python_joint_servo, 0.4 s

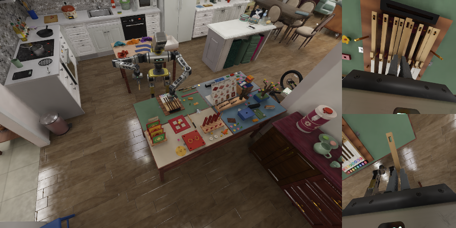R joints 107 69 -92 123 103 -98 55, 350 -270 282, 0 0 -100, 0 -100 0, 8. L joints 85 21 -104 75 89 -74 70, 512 96 92, 1 0 -100, 26 -97 0, 9. Torso joints 455. Base. Camera 1677 -149 1407, -59 12 -80, 17 99 3
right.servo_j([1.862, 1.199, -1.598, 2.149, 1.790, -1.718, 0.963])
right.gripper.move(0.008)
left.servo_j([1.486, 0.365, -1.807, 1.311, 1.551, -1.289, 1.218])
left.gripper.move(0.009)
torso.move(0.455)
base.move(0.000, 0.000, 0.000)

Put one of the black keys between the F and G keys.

right.gripper.move(0.000)
left.servo_j([1.473, 0.361, -1.810, 1.301, 1.543, -1.279, 1.215])
left.gripper.move(0.000)
